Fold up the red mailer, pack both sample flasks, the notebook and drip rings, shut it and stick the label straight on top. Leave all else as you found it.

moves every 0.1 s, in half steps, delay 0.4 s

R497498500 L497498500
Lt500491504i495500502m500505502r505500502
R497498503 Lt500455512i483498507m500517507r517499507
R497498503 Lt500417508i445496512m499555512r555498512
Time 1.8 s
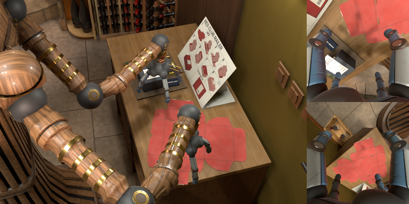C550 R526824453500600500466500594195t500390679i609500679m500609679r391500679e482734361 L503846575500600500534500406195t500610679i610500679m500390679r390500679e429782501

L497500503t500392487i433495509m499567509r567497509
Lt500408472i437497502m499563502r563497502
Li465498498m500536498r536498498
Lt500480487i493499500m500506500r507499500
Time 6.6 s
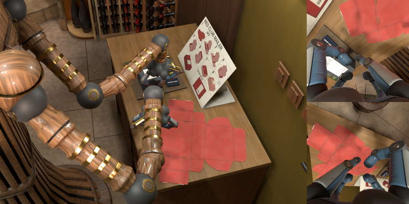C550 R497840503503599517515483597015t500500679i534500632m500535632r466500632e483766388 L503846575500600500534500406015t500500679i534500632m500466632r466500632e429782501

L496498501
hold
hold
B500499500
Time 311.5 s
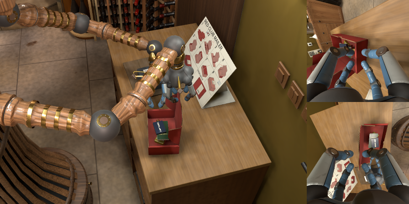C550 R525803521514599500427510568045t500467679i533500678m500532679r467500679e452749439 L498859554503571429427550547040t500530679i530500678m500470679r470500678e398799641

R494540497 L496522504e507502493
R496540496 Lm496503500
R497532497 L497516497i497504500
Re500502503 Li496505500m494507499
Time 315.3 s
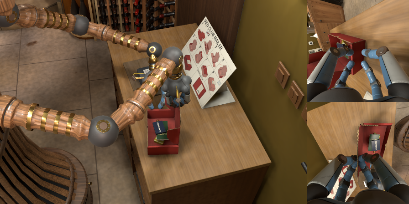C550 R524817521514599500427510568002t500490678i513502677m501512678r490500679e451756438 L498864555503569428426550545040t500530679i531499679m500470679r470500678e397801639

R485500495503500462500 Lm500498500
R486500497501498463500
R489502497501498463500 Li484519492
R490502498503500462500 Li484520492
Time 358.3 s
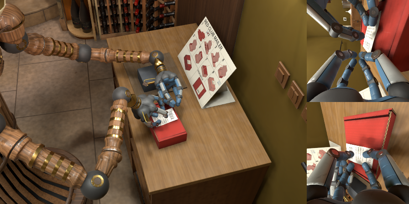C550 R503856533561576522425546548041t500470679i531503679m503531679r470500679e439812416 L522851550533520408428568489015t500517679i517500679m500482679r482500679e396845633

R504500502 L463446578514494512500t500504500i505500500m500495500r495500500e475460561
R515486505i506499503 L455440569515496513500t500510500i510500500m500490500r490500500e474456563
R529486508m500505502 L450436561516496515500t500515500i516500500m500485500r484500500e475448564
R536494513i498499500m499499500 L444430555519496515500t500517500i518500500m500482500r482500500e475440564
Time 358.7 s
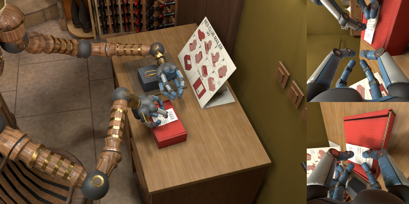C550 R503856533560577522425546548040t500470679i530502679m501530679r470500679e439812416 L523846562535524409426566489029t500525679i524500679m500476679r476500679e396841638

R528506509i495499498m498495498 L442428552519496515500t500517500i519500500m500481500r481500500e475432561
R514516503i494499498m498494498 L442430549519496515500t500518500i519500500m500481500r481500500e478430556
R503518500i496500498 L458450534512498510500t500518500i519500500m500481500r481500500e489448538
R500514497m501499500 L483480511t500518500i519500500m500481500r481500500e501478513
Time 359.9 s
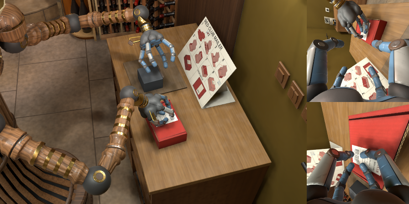C550 R511857536560577522425545547036t500470679i526497677m497525677r470500679e441811420 L503822588534551421415552497119t500569679i569500679m500431679r431500679e382818665

R528496509m497498499
R517514506
R508524503
R503526500
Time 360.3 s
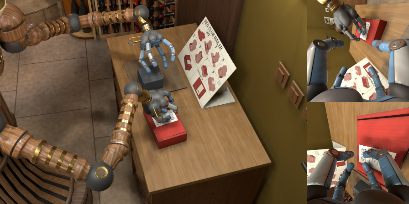C550 R516852538560577522425545547042t500470679i532503680m503532680r470500679e443807423 L503822588534551421415552497119t500569679i569500679m500431679r431500679e382818665

R500522497
R497516497
R499516499 L500500497
R499518499i505503502m504504502
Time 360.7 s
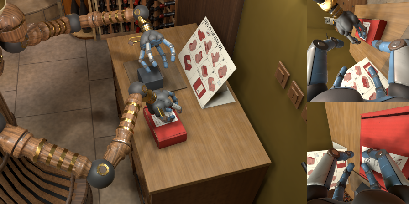C550 R520855540560577522425545547040t500470679i530500679m500530679r470500679e444808426 L503822588534551421415552497119t500569679i569500679m500431679r431500679e382818665

Ri506505503m505505503
Ri508506504m506507504
Ri509507504m507509504
Ri510508504m508510504
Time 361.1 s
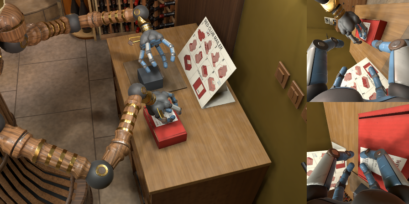C550 R519857540560577522425545547036t500470679i525496677m496526676r470500679e443809426 L503822587534551421415552497119t500569679i569500679m500431679r431500679e382818665

Ri511508505m509511505
Ri511509505m510511505
Ri512510505m510512505
Ri513510505m510513505 L500498497
Ri513511505m511513505
R500518497i514511505m511514505 L500498497
Ri514511505m512514505
Ri515512505m512515505
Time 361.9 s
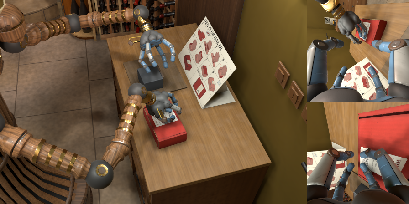C550 R520857540560577522425545547036t500470679i526497677m497526677r470500679e443809426 L503822587534551421415552497119t500569679i569500679m500431679r431500679e382818665

R499516499m512515505
R499508499i515512506m512515506
R497492497t500496499i519512505m512519505r496500500
R490468495t500491500i525510504m511525504r491500501
R482446489t500498500i517506503m507517503r497500500
R470432476499500501500t500495500i510499500m501512500r494500500e505464476
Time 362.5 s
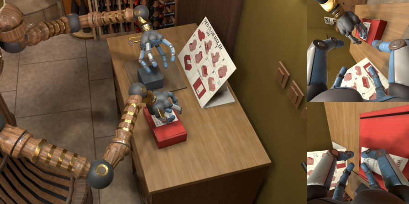C550 R520856540560577522425545548039t500470679i528500678m499529678r470500679e443809426 L503822587534551421415552497119t500569679i569500679m500431679r431500679e382818665

R453428462498500504500t500492500i499492497m492499497r491500500
R441434448500500506500t500485500i502491496m490501496r485500500
R435440443498500507500t500483500i507493497m492506497r483500500
R433442440497500506500t500483500i513497499m497512499r482500500
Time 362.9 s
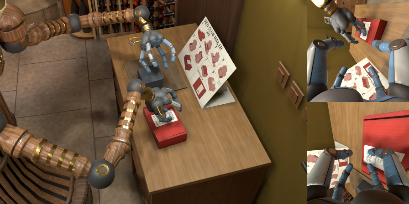C550 R518848538560577522424545547065t500465679i549510683m510549683r465500679e444806424 L503822587534551421415552497119t500569679i569500679m500431679r431500679e382818665

R433444440496500507500t500483500i516499500m499516500r481500500
R433442440497500508500t500485500i515500500m500515500r484500500
R440450447498500507500 L499498499
R466472469
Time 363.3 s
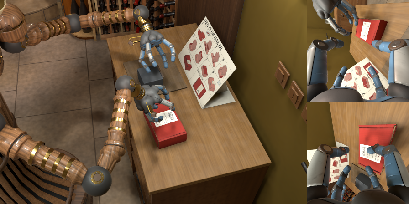C550 R505833527557579521423543547085t500448679i552501679m501552679r449500679e443799414 L503822587534551421415552497119t500569679i569500679m500431679r431500679e382818665

R489492488
R499500499497500503500
hold
hold
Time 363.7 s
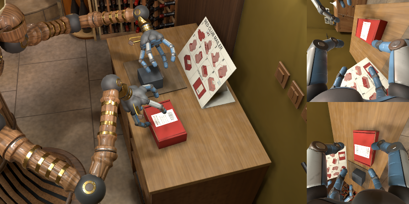C550 R492822516555581521422541546117t500431679i568500679m500568679r432500679e439795403 L503822587534551421415552497119t500569679i569500679m500431679r431500679e382818665

hold
hold
L497498497
L496498496
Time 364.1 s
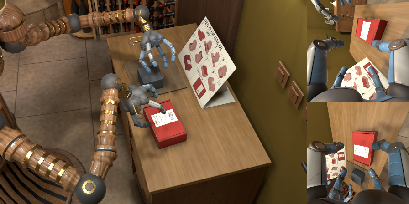C550 R491822515554582519421541546119t500431679i569500679m500569679r431500679e439794403 L503822587534551421415552497119t500569679i569500679m500431679r431500679e382818665

hold
hold
hold
hold
hold
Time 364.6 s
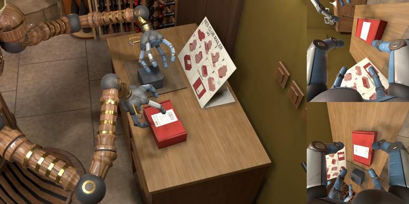C550 R491822515554582519421541546119t500431679i569500679m500569679r431500679e439793403 L503822587534551421415552497119t500569679i569500679m500431679r431500679e382818665

hold
hold
hold
hold
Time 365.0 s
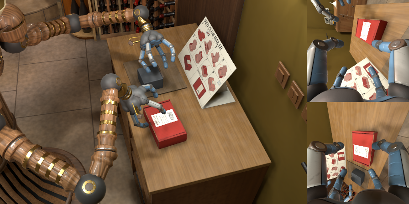C550 R491822515554582519421541546119t500431679i569500679m500569679r431500679e439793403 L503822587534551421415552497119t500569679i569500679m500431679r431500679e382818665

hold
hold
hold
hold
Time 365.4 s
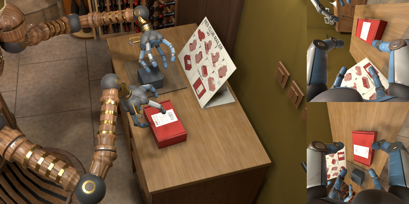C550 R491822515554582519421541546119t500431679i569500679m500569679r431500679e439793403 L503822587534551421415552497119t500569679i569500679m500431679r431500679e382818665

done
